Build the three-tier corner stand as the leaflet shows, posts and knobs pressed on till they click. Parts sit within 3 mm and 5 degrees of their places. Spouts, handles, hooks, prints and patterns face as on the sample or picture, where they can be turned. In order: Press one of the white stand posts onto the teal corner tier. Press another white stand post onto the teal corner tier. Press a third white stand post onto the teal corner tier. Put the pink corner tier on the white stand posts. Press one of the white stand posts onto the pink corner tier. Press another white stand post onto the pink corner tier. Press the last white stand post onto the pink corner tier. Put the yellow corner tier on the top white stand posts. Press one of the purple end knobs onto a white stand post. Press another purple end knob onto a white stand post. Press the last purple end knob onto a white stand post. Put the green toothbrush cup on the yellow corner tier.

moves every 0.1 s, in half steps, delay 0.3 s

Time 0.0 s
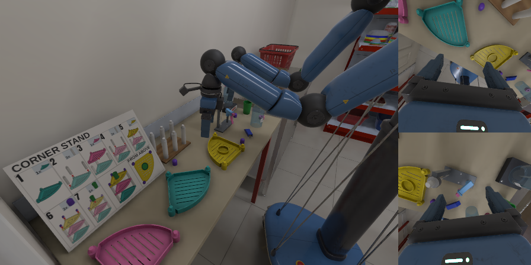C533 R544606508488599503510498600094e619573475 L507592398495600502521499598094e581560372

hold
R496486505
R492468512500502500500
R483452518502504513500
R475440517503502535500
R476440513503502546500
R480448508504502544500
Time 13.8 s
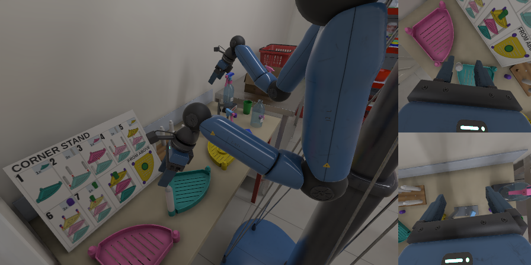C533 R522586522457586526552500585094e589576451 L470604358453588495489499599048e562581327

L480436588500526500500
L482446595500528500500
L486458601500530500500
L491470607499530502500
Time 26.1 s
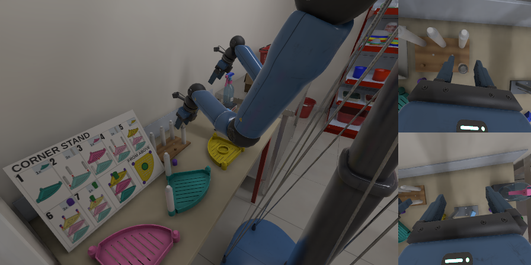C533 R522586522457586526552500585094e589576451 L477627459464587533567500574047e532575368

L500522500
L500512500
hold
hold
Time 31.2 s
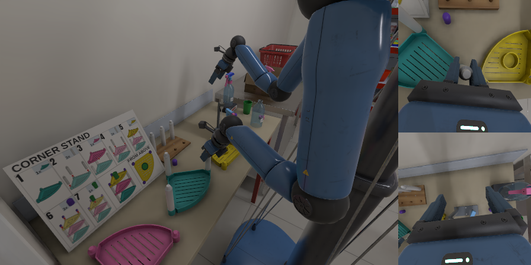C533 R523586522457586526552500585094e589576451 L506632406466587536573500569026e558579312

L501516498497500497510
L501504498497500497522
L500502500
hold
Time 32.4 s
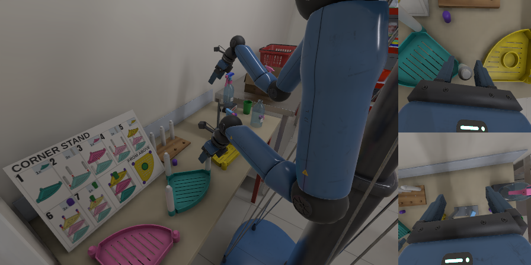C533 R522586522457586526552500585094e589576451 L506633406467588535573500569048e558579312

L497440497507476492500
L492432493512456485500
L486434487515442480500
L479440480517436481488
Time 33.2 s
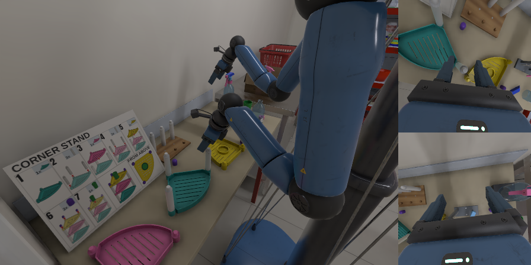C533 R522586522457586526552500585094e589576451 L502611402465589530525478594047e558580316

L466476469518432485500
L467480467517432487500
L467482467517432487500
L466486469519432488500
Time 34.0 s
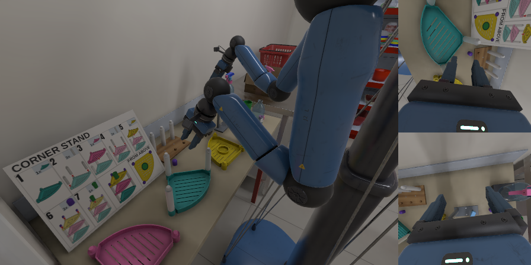C533 R522586522457586526552500585094e589576451 L486600387460591515424459550036e558581324

L467494467520432492500
L467496467519430494500
L467498466519430494500
L467498467520432496500
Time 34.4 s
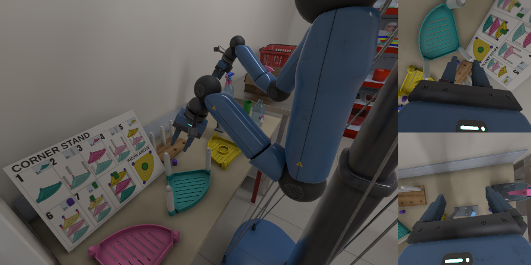C533 R522586522457586526552500585094e589576451 L480599380460591509409459505036e556582328

L467498467520432496500
L467500466520430496500
L466502465520430498500
L464504464519432500500
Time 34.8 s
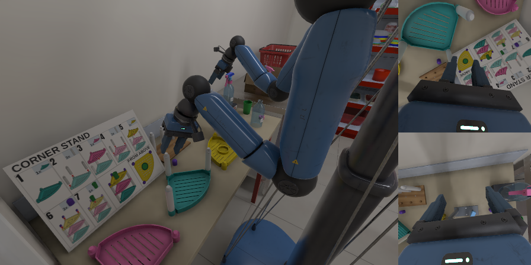C533 R522586522457586526552500585094e589576451 L473599373461592502419466452036e553582331

L464506464519432500500
L462506464519430500500
L461508461518430502500
L461510459518432502500
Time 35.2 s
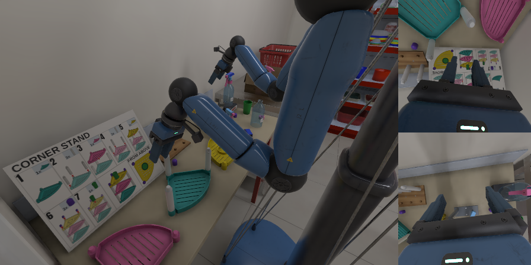C533 R522586522457586526552500585094e589576451 L465600365462592496456478413036e549582334

L457512458518432504500
L454516455518432504500
L450524449513438505500
L443532444509446503500
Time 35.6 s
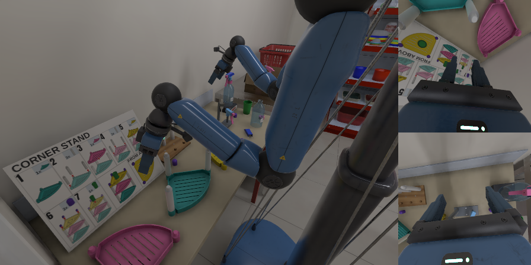C533 R522586522457586526552500585094e589576451 L454602354465593488514493401036e543582337

L438544441506462502500
L436558440502476501500
L442572446499484502500
L454580457499488502500
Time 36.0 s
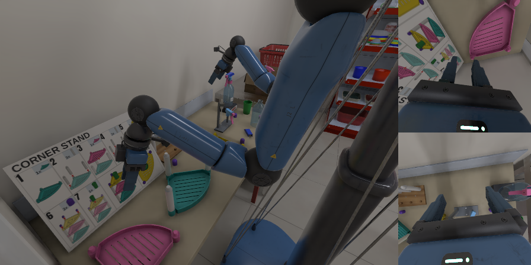C533 R522586522457586526552500585094e589576451 L443609343469593483546500411036e535581338

L470582471499494502500
L482576483499498502500
L492556493
L499534497500500500500
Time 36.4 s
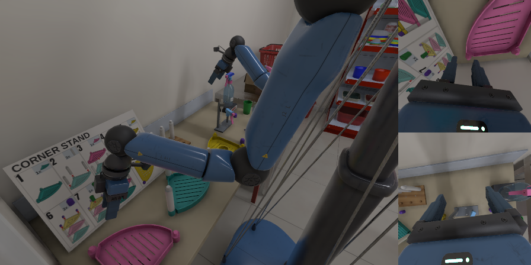C533 R522586522457586526552500585094e589576451 L433627333470593480555500417036e529580337

L502516501
hold
hold
hold
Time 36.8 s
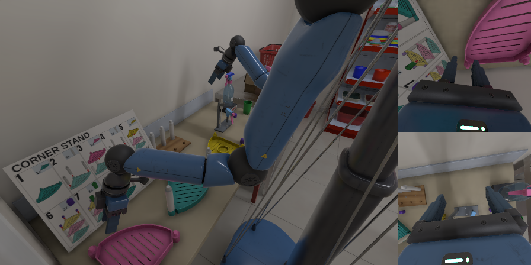C533 R522586522457586526552500585094e589576451 L431635332470593480556500417036e529580337

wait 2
L498522499
L499544497
L499550497
L500548500500500500478
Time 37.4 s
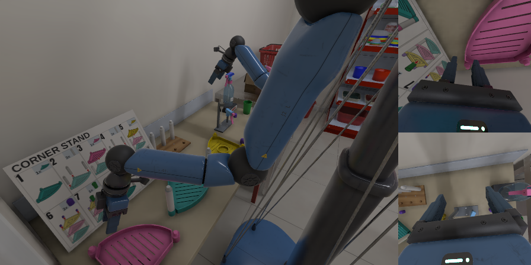C533 R522586522457586526552500585094e589576451 L431638332470593480556500417036e528580337

L502538501
L502526501
L500512500
hold
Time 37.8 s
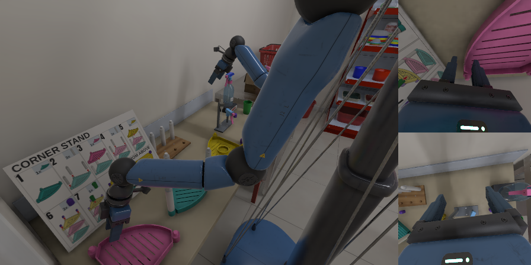C533 R522586522457586526552500585094e589576451 L431648332471593480556500417027e527580337

hold
L500500500500500500486
hold
hold
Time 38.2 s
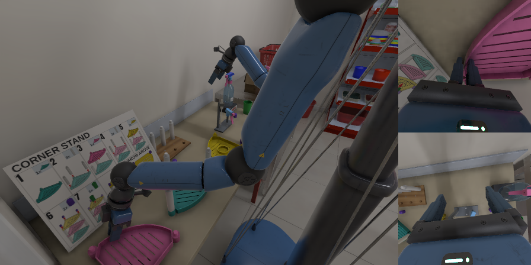C533 R522586522457586526552500585094e589576451 L431650332470593480556500417014e527580337

hold
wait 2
L502478501
L501454503500504500500
L505432510500514500500
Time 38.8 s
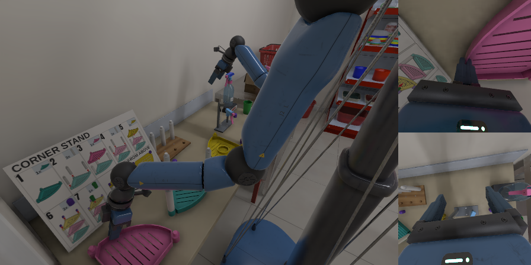C533 R522586522457586526552500585094e589576451 L431649332470593480556500417003e527580337

L512418519500526500500
L529412531500536500500
L548416538498544499500
L562424540498550499500
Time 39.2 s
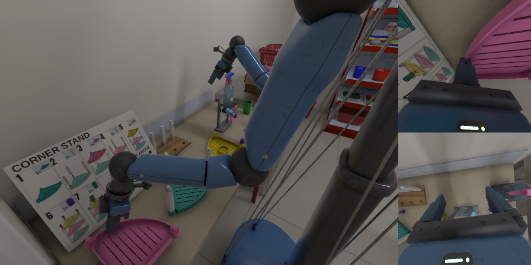C533 R522586522457586526552500585094e589576451 L433633336467593485543501410003e531581336

L572434544501554498500
L575442547501558498500
L577448548500560500500
L578458550500562500500
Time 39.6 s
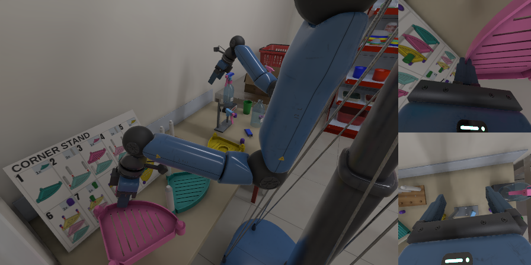C533 R522586522457586526552500585094e589576451 L445619344464593496511500401003e544582335

L579466555499566497500
L580478557499566497500
L580490557500568500500
L580496557500568500500
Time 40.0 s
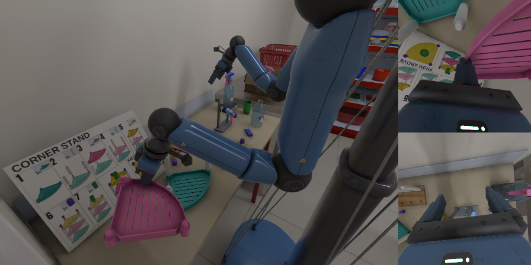C533 R522586522457586526552500585094e589576451 L465608357467593515458500409003e556582333

L580500557501568498500
L579502555501568498500
L577502552500566500500
L571502546500560500500
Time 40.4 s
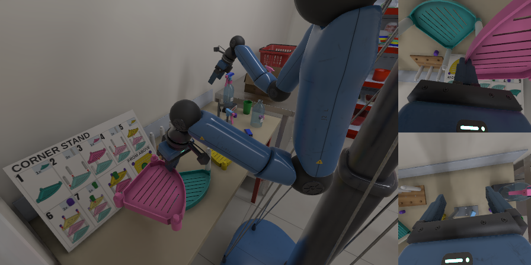C533 R522586522457586526552500585094e589576451 L480607368477593528422500437003e565581330

L561502538500552500500
L543502528500538500500
L526502517500522500500
L512500508500510500500
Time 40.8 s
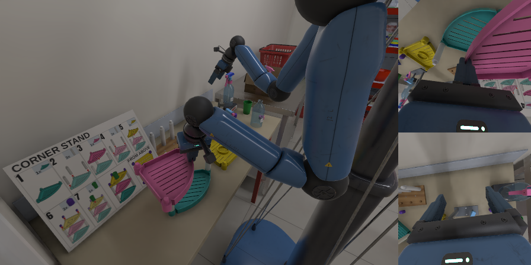C533 R522586522457586526552500585094e589576451 L495608378492593535402499478003e568580325

L504500501
hold
hold
hold
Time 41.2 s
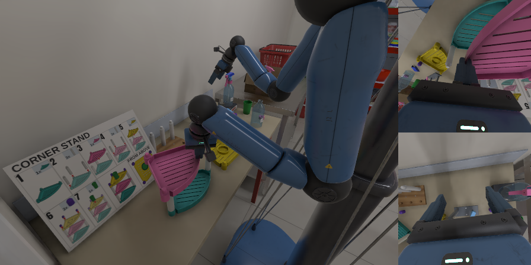C533 R522586522457586526552500585094e589576451 L499608380496593536401500489003e568579324

L519500513500514500500
L538502524500530500500
L549506530500538500500
L549512530501540498500
L531520519501526498500
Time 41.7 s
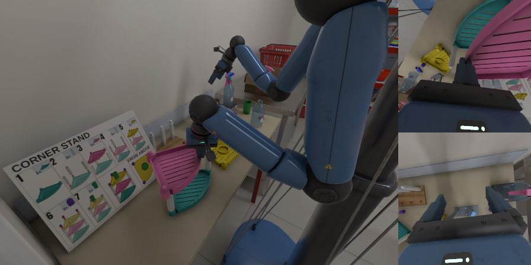C533 R522586522457586526552500585094e589576451 L503609383500593536400500500003e568579323

L512522508500510500500
L504520501
L500516500
L501512498
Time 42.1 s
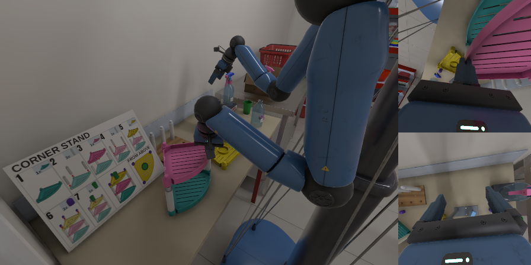C533 R522586522457586526552500585094e589576451 L510613388508593535402501520003e567579321

L501510498
L500510500
L500510500
L500510500
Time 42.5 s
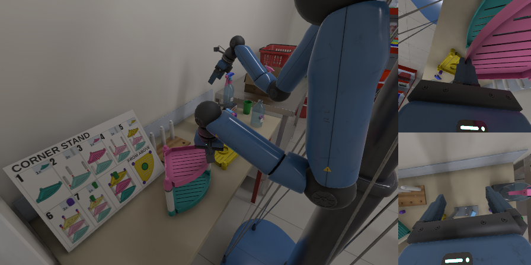C533 R522586522457586526552500585094e589576451 L510616388508593535402501520003e568579320

L500508500
hold
hold
L501500498500502500524
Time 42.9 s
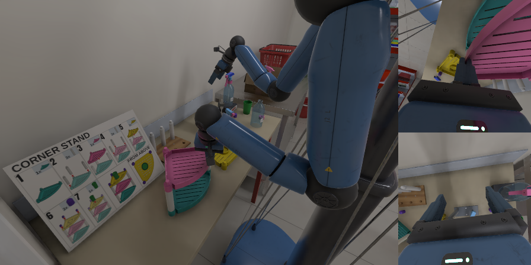C533 R522586522457586526552500585094e589576451 L510618388508593535402501520003e568579320

hold
L500498500500500500500
hold
hold
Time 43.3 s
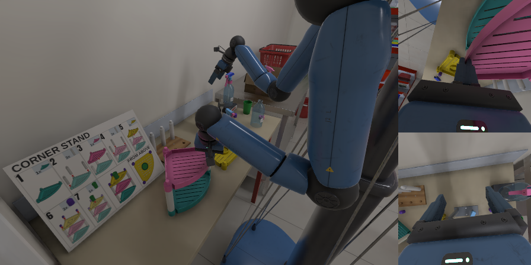C533 R522586522457586526552500585094e589576451 L510618388508593535402500520004e568579320

hold
L500500500
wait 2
L500478500
L497458501500502500500
L488456511499510508500
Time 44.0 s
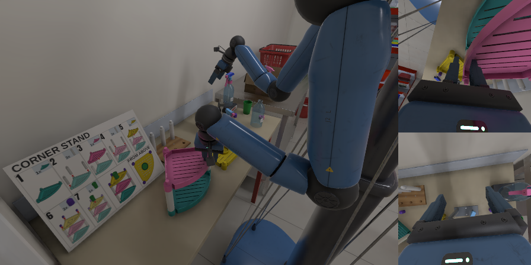C533 R522586522457586526552500585094e589576451 L510618388508593535402500520027e568579320

L473462523500522519500
L455472538498538529500
L441484549496548535521
L437492553493554538500
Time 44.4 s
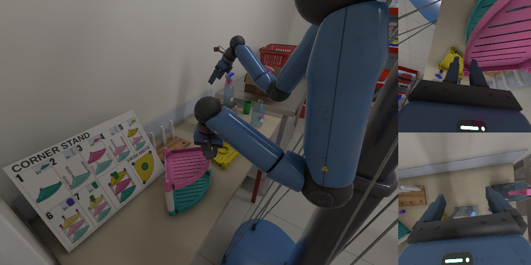C533 R522586522457586526552500585094e589576451 L508610389505594535403496526027e564580322

L441498547490556541500
L446500545488558540500
L447498543487558538500
L448498541483556538500
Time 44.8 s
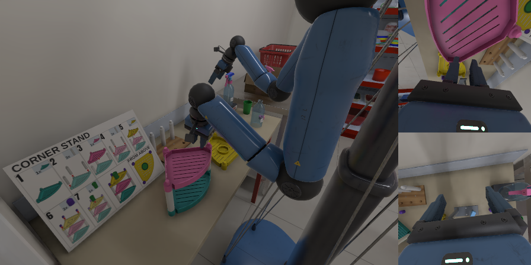C533 R522586522457586526552500585094e589576451 L494607401490595531429472564027e552582331

L448500541481556538500
L447502543479556537500
L443504544475556536500
L440506545474556533500
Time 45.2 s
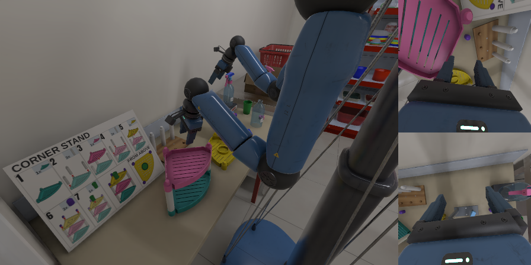C533 R522586522457586526552500585094e589576451 L484607409477594526467467588048e545582339

L437506548472552531500
L431508552473546529500
L424512556477536524500
L418518561487518513500
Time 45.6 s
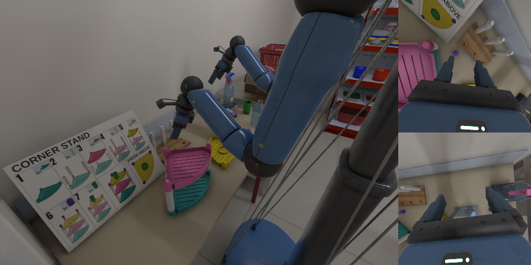C533 R522586522457586526552500585094e589576451 L469609420462590520520486597048e538581349

L418522561
L425526550502498501500
L438526538502496501500
L456522523502496501500
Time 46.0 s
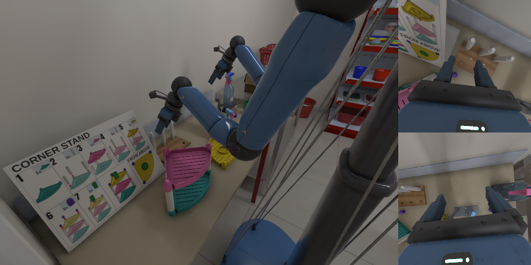C533 R522586522457586526552500585094e589576451 L451612434455588517536501593048e526575362

L473514512502496501500
L488506504
hold
hold
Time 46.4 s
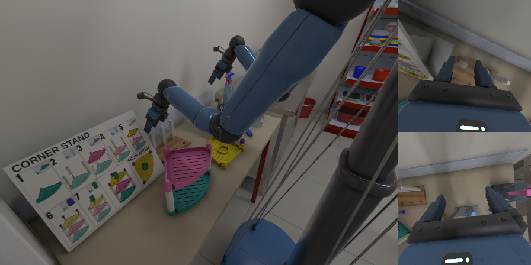C533 R522586522457586526552500585094e589576451 L440617440454587516534501594048e519570369

hold
hold
L500520500
L500542500
L500554500
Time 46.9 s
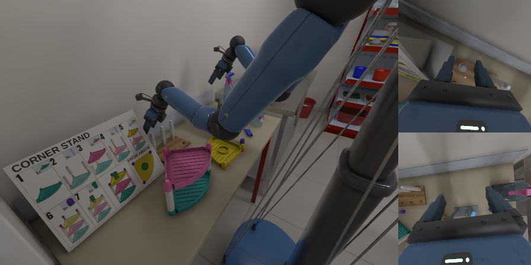C533 R522586522457586526552500585094e589576451 L440617440454587516534500594048e519570370

L500556500
L500550500
L500540500500500500480
L501530498
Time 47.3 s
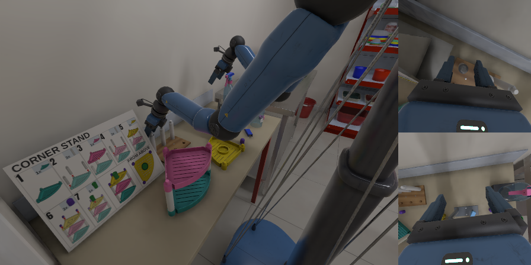C533 R522586522457586526552500585094e589576451 L440627440454587516534500594048e518570370

L503522499
L503512499
hold
hold
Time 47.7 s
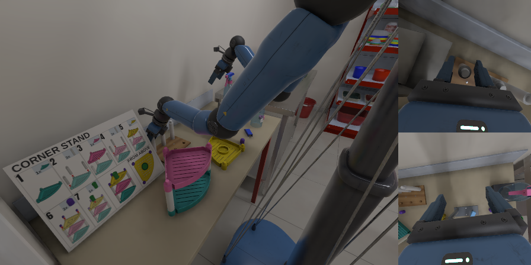C533 R522586522457586526552500585094e589576451 L440636440454587516534500594038e518569371

L500500500500500500490
L500500500500500500490
L500500500500500500490
L500500500500500500490
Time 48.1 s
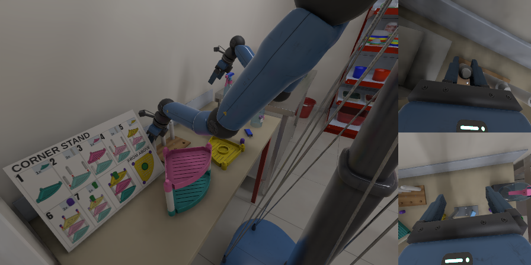C533 R522586522457586526552500585094e589576451 L440636440454587516534500594027e518569371

L500500500500500500490
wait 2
L500480500
L503460499
L515446488
L532440475
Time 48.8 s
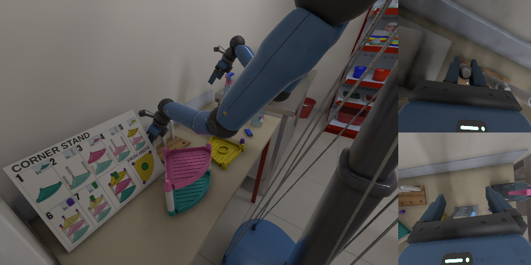C533 R522586522457586526552500585094e589576451 L440635440454587516534500594026e518569371

L547436461500498500500
L559434453
L561436445500496500500
L561438441
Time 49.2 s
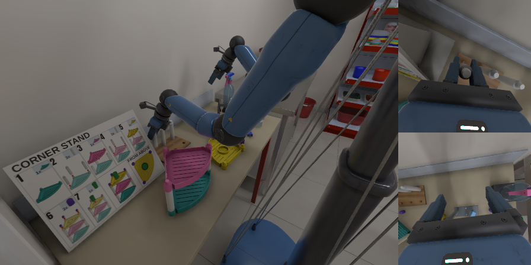C533 R522586522457586526552500585094e589576451 L446622435454587516533500594026e524574364

L558440437498494499500
L553442433498492499500
L549444430500490500500
L549448424500490500500
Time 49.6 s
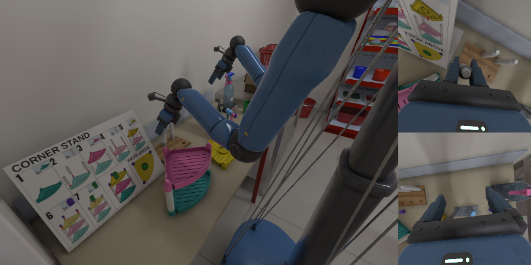C533 R522586522457586526552500585094e589576451 L460608422454587515531500595026e534579353

L544456416498486499500
L536464409498482499500
L528476402498478499500
L521486395498474499500
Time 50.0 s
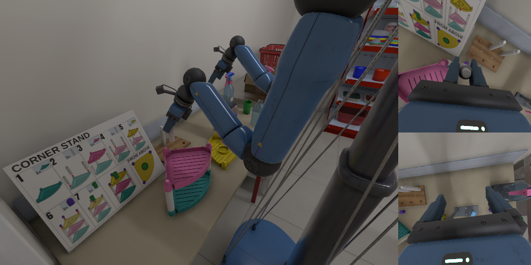C533 R522586522457586526552500585094e589576451 L471597406453587511523500597026e542582343

L514492393500470500500
L509494393500468500500
L508496391497464501500
L507498393497462501500
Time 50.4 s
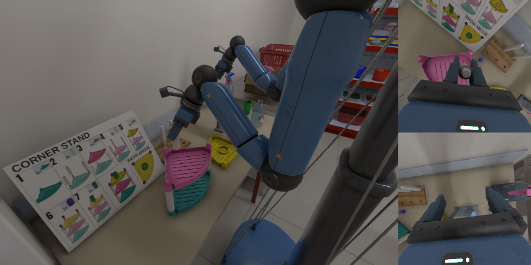C533 R522586522457586526552500585094e589576451 L476592381452588501502499600026e551582332

L507502405498466499500
L506502422498470499500
L502502444499478502500
L501504466499486502500
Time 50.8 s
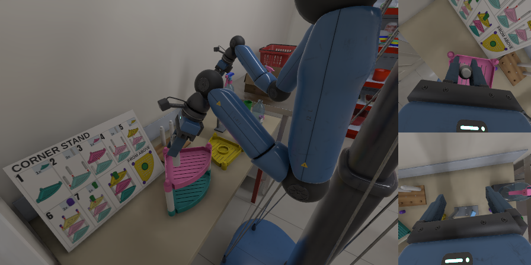C533 R522586522457586526552500585094e589576451 L478592361453588490479500598026e561581325

L501502484
hold
hold
hold
